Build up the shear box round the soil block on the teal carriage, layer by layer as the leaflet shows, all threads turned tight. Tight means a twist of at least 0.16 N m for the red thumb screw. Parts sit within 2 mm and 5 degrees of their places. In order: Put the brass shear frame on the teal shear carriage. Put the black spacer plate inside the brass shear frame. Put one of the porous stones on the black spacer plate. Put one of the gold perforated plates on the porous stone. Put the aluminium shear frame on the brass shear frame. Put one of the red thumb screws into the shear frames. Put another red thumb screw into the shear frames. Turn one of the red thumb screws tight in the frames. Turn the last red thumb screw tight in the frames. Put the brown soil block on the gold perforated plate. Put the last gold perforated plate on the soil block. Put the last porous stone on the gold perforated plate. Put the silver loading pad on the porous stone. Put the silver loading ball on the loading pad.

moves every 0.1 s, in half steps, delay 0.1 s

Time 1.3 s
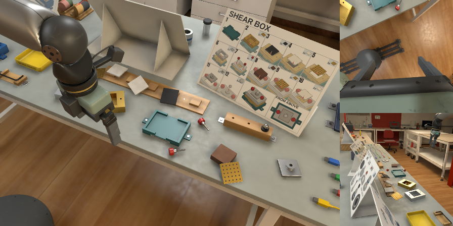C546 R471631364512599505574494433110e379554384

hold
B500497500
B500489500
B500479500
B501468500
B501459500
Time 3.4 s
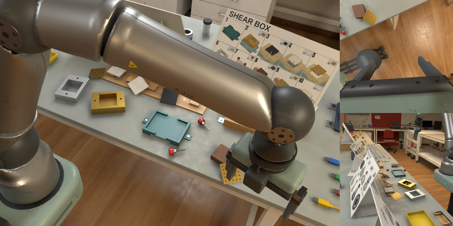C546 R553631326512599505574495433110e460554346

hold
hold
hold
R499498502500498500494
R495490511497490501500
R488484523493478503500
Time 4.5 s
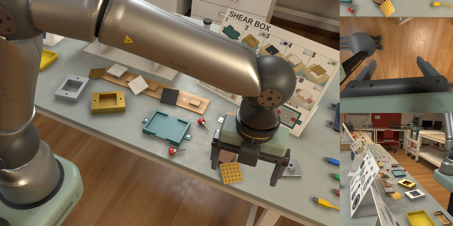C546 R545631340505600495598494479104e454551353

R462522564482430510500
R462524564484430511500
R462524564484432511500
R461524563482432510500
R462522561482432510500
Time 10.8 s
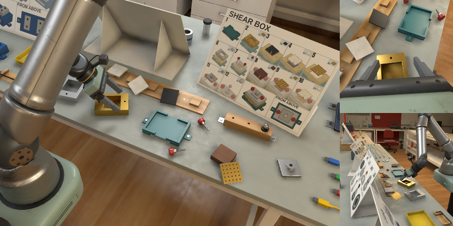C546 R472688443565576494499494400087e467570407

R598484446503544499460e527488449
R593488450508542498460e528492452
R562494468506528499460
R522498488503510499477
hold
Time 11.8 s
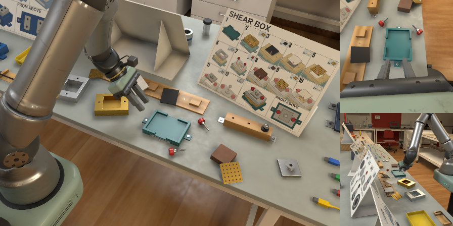C546 R491682433561576478471496404040e470565394

R419504543500464500540e478502531
R414510543503464499534e482508536
R418514541504466500500e482510536
R427516537505472503500e484512533
R449518525503480502500
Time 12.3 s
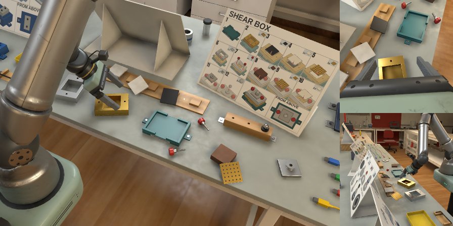C546 R468684445565576500503498400103e464566403

R469518516503488502500
R486510508502494501500
hold
R500500500
hold
R502504501
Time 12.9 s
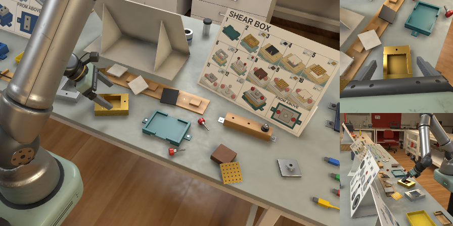C546 R462687447564576507511500401103e463568408

R507520500500504500500
R510538499500506500500
R507540500
R503532499
R500518500
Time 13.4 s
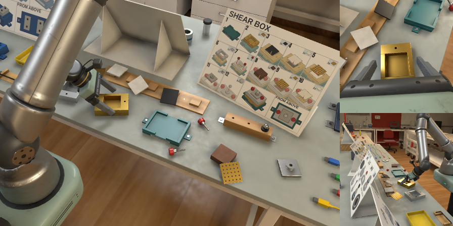C546 R464694447564577505508500400103e465573413

R500506500
hold
hold
R500500500502500501460
R500500500502500501460
R500500500500500500460
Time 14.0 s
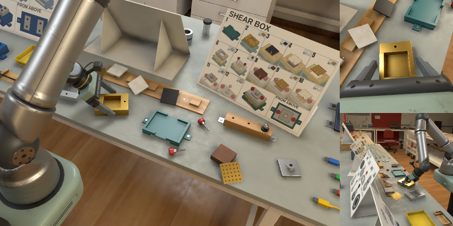C546 R464696447564577506509500400086e466575414

R500500500500500500490
R500500500500500500490
R500500500500500500490
R503498499
R510484495498504499500e502490485
R526468485494510499500e503478469
R553458472490520496500e506470457
R573454459490530496500e510474450
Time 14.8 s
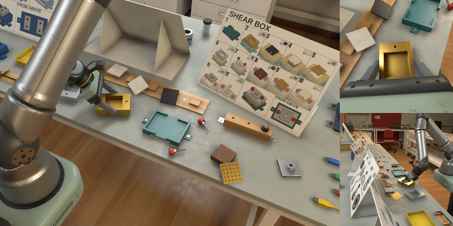C546 R467694446564577501505498400084e467573411

R586460453495536497500
R590468450499538497500
R587478455505536496500
R578484462509532496500
R556490471509526496500
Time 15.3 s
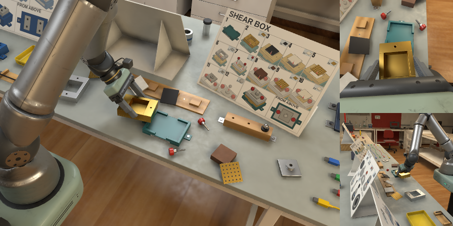C546 R490686433561576478472495404084e472567397

R535498482507516497500e516508486
R515498495e512510496
R503494499501502498500e500502500
Re496498500
hold
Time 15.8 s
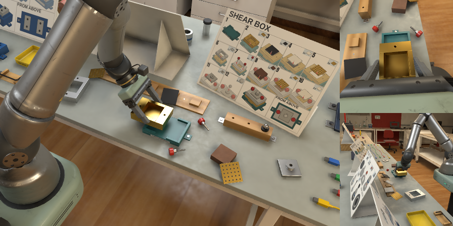C546 R500687429558577474458500409084e475568393

R501492498
R513494491497500501500
R528496485495500504500
R537496478496500507500
R537496478496500507500
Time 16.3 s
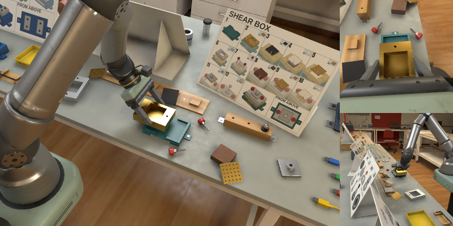C546 R503687427557578472459498409084e476568391

R536496480496502507500
R530498486497502505500
R517502492
R504504498498500499500
R501502503
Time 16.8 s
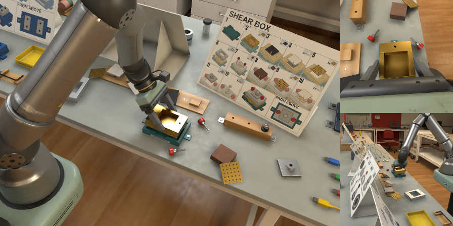C546 R512689422552580470458493409084e480569387

R505496503
R505494503
R503494502
R503496502503500492500
R502500501506500487500
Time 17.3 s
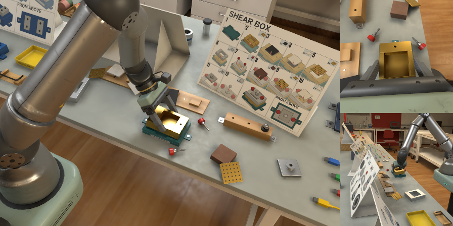C546 R513690423551580469458492410084e481570388

R500500500506500487500
R497500501505500489500
R497500501
R497500501
R497498498
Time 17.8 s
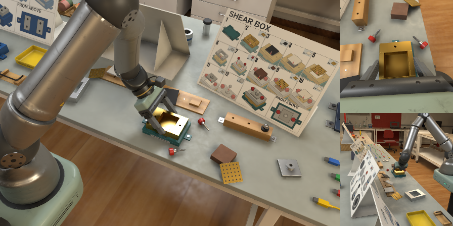C546 R513693423558577473458500409084e481571390

R497496498
R497496501
hold
hold
R497492501
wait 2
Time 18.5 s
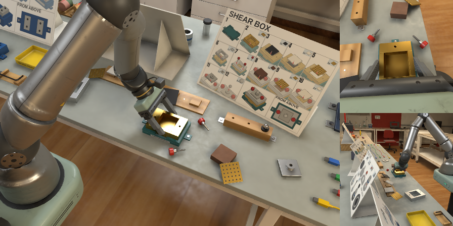C546 R512693423558577473458500409084e481571390

hold
R500500500500500500512
hold
hold
R498502499500500500500
hold
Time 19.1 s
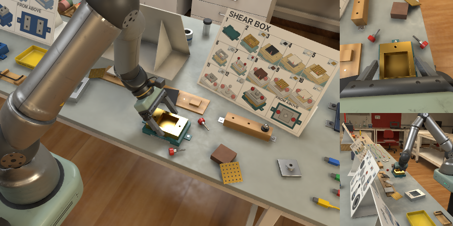C546 R513693423558577473458500409096e481571391

hold
R500492500
R500476500
R500454504503498499500
R502432515508496495500
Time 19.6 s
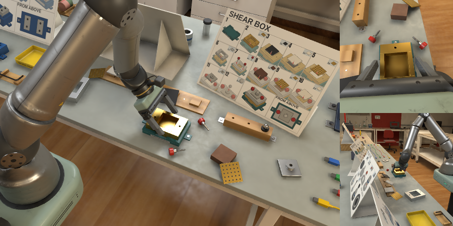C546 R512689423559577473458500409096e477567388

R503428533516494489500
R504448561529488480500e465474488
R503476585536482480500e489494503
R499502599537478490500e510512514
R495524598533478497500e529526521
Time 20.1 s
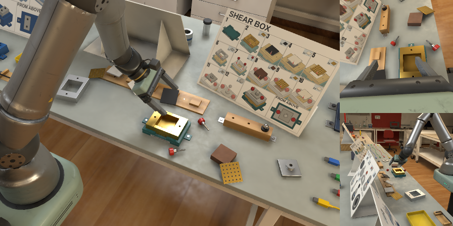C546 R513676436569572495468524408096e470561385

R496542585523482505500e544538528
R497550564514486509500
R502544539
R502532520
R500514507502498501500
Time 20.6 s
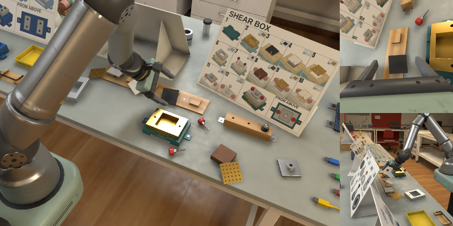C546 R512686456566573518480540411096e479570392

hold
R501500498
hold
R500500500
R500500500500500500477
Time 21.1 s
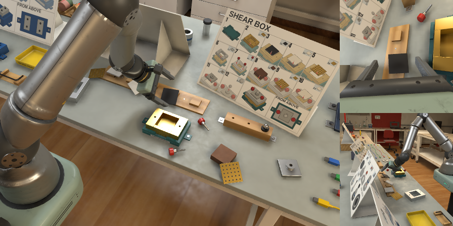C546 R513688457566573519481541411096e481572393

R505508503499504494500
R510520506496510488500
R509528508497508489500
R508526510499504494500
R505516508
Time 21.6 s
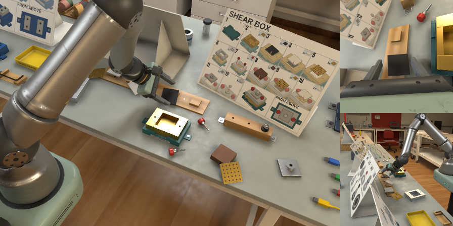C546 R514692458571569515479541411073e482577399

hold
hold
R498500499500500500460
R500502500500500500460
R500500500500500500490
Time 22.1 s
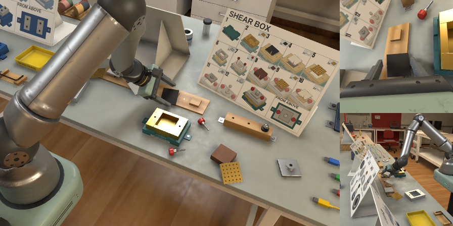C546 R515694459572568514479540411059e483579401

R500500500500500500490
R500500500500500500490
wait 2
R499484497
R498464492
R497450475486502503500e472458469
R498446454469506511500e466454464
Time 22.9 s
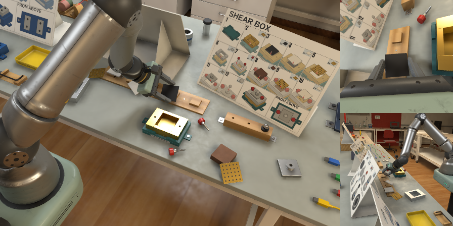C546 R514689457571569513479539410059e481576399

R496454439459510519500e469458466
R494468430456510525500e483474471
R490480418459512528500e494482468
R486486409465516533500e500484462
R485500411481516530500e503484454
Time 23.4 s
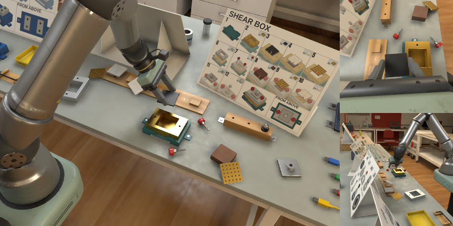C546 R513679438555581479466499406059e475566389

R487516419498514525500e501484449
R490528444504508517500e508494465
R494532475503504507500
R499524494
hold
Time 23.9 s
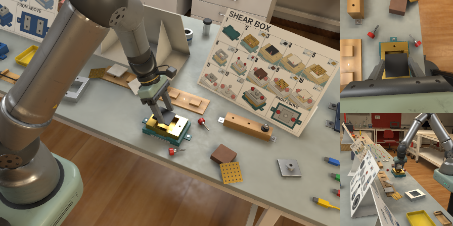C546 R510685423539588473459490409059e477564380

R500500500502500501500
hold
hold
R508510495
R516518493
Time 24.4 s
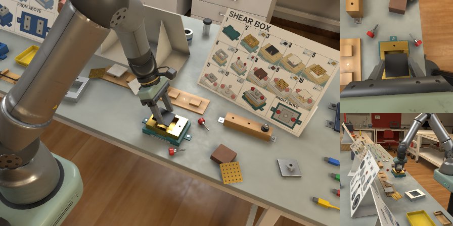C546 R511686423539588473459491409059e478565381

R512514496
R503506499
R503504502
R508502503
R506500501500500493500
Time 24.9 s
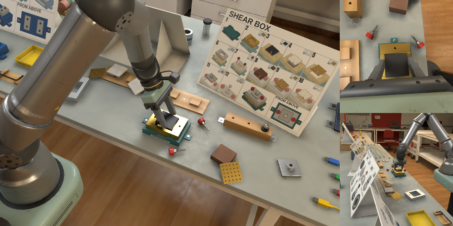C546 R513688423539588474459491409059e480567381

R503502502502500485500
R502504501506500483500
R499506502508500484500
R497506501
R497504498
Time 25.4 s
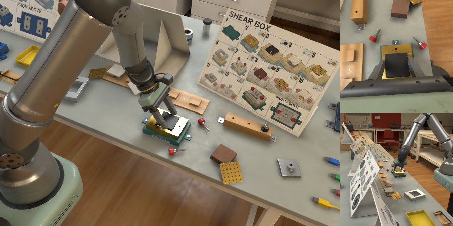C546 R513689423550583477459499409059e478566384

R497504498502500501500
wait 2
R498502499
R497500501
R497502501
R500504500
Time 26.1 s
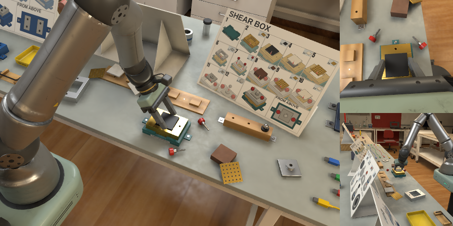C546 R513689423550583477458500409059e477566384

hold
hold
R500500500500500500500
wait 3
R500500500500500500521
hold
hold
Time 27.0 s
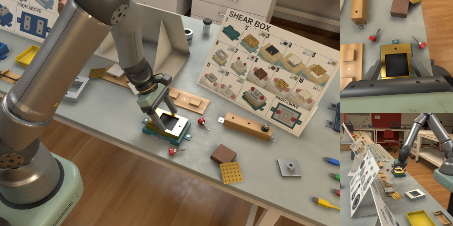C546 R513689423550583477458500409080e477566384

hold
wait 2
R501494503501498498500
R500480512504496493500
R501470524510490488500
R500468542518482478500
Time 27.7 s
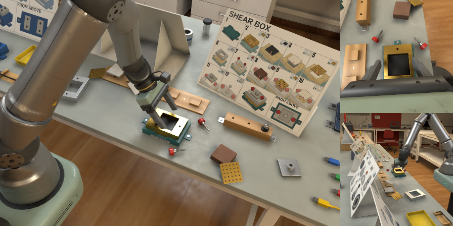C546 R513686424554582480461504408080e475565384

R494470558525474471500
R487472570528468470500
R481476575528464475500e496500507
R472480579527460479500
R462482583526456485500
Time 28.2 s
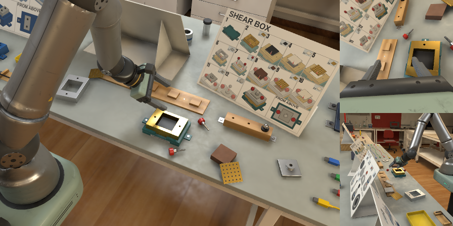C546 R509678442572567518493533406080e469561386

R449486589521450489500
R439490589514446492500
R430494588505444496500
R422500586495444497500
R419508584485444493500e501510524
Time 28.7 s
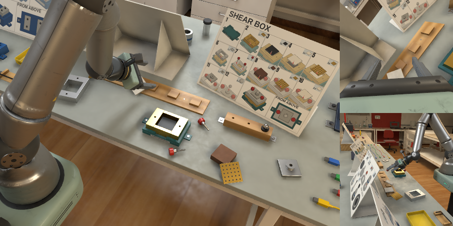C546 R493675466557557559539544419080e471563388

R417514580476446490500e487508536
R415520574467450484500e465502551
R418526567462452481500
R425530559460456482500
R437530548466464483500
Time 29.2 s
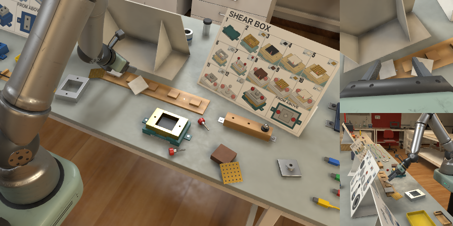C546 R470681487535570563579515440080e464565400

R456528532479476489500
R479524515487486494500
R492512505
hold
hold
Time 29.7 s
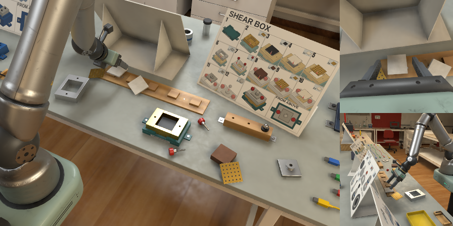C546 R461687493530577557588500453080e456567411

R500500500
R501506503
R506520506
R507530507
R504530505
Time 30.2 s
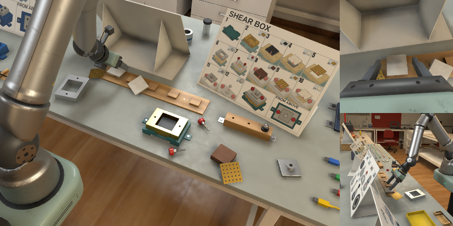C546 R462690494530577557588500453080e457568412

R500522500
R500512500
hold
hold
R500498500500500500460
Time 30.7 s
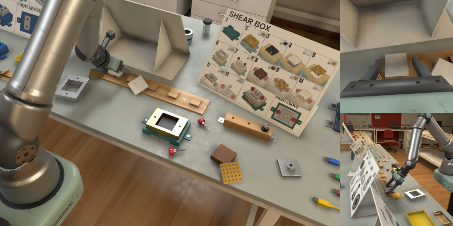C546 R462694494530577557588500453080e460572415

R500500500500500500460
R500500500500500500460
R500500500500500500490
R500500500500500500490
R500500500500500500490
hold
R507484493498506499500
R519466481497512501500
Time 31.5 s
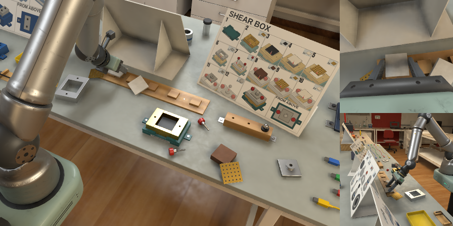C546 R463693494531577556588500452059e460572415

R541462457494526501500
R564466432490544501500
R574472416490554501500
R576478409490558501500
R576486401489560503500e499484471
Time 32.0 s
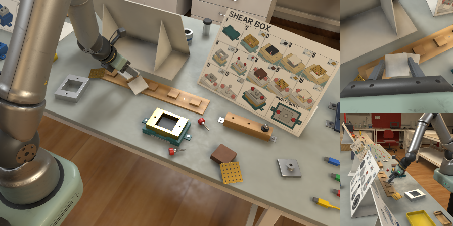C546 R480683475549580534561496421059e451561405

R573488399490562501500e508488472
R569490397492562502500
R564494394493562503500
R561496392496562502500
R559500391496564502500
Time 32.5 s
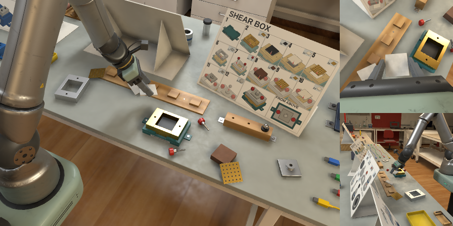C546 R497681449556583500512492401059e453559399

R553504396498562503500
R545508406501558503500
R532514426501544503500
R520520453501528503500
R509516478500514500500
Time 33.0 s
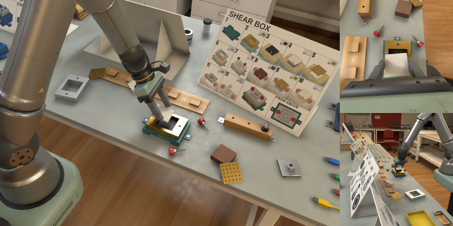C546 R509683425546585474463491408059e459559394

hold
hold
hold
R509508496
R514516492
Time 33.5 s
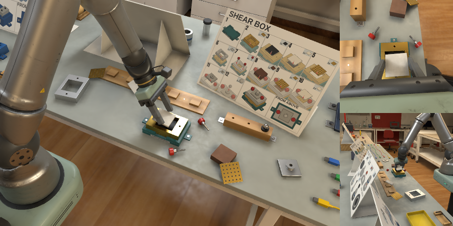C546 R511685423546584472459492409059e461560395

R510514495
R504508500
R505502503
R507500504498502499500
R506502501500502493500
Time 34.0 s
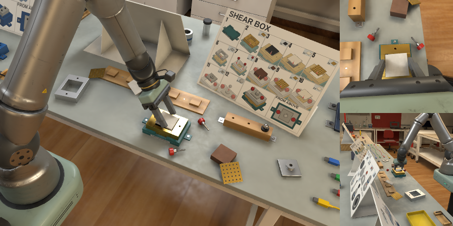C546 R513688423546584471459491409059e463562397

R503504502502500485500
R502504501504498482500
R500504500506500483500
R500502500505500489500
R500502500
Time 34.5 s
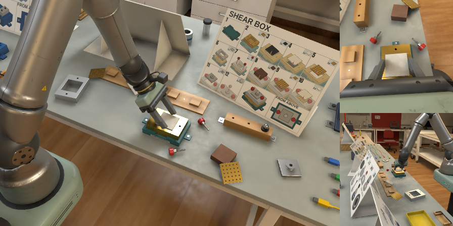C546 R513688423556578474458500409059e460563400

hold
hold
R500500500
hold
R500500500500500500521
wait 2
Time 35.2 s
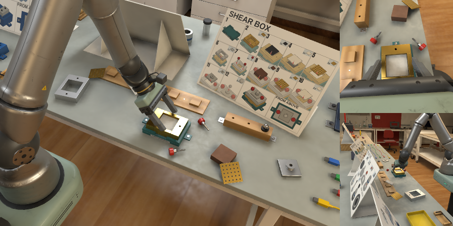C546 R513689423557578474458500409080e460563401

hold
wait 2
R501498498
R510482492500504500500
R522466481500512500500
R546466460502526501500
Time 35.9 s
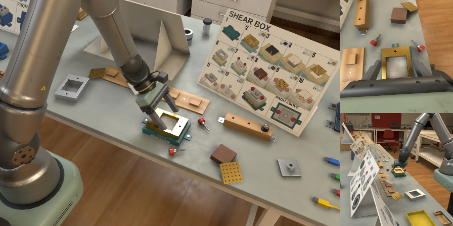C546 R514686421556578472456500410080e460562399

R569476439502538501500
R581486428503544502500e544510471
R581496423505546503500
R580502421505546503500
R578506421506544506500
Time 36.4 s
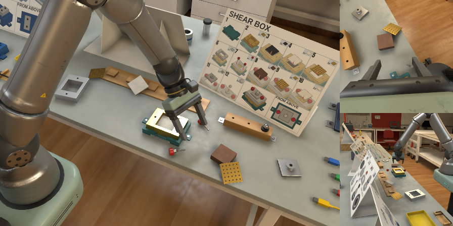C546 R534681403540580456425501434080e468563392

R576510420507544504500
R576514420507544504500
R570520426507542504500
R562524435508536503500
R545526455506526501500
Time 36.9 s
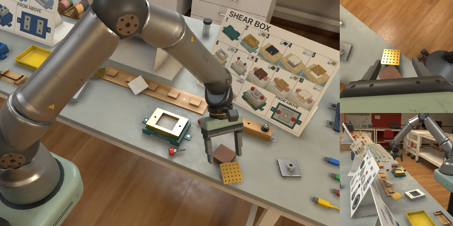C546 R555685382516585450404500470080e485572385

R526526474503516502500
R511516490502508501500
R504504498
hold
hold
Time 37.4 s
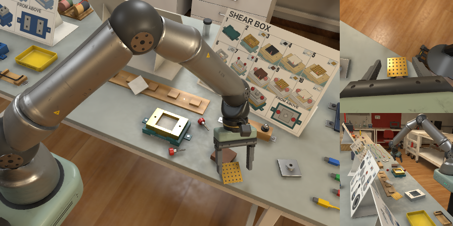C546 R560690377509586451402500481080e492579382

R501514503501500498500
R500528504503500499500
R500530507
R500522507
R500514504
